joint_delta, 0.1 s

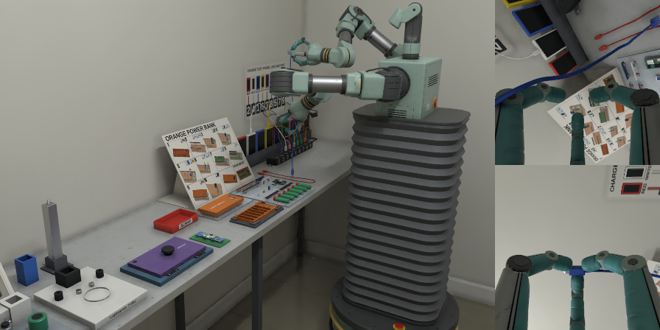R joints 131 -7 -106 120 94 -141 30, 498 87 547, 100 0 6, 6 50 -86, 15, tips 0 -16 132, 13 7 132, -14 8 132. L joints 94 36 -106 137 71 -110 142, 504 139 238, 73 0 -68, -68 0 -73, 36, tips 0 26 132, 22 -13 133, -23 -13 132. Torso joints 386. Base. Camera -471 1924 679, 52 -80 -29, -84 -54 0

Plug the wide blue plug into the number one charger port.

R498547565476466528381485t500508495i489493491m511493492 L508445494501538455567501t500500500i501500499m500500500 B500500500
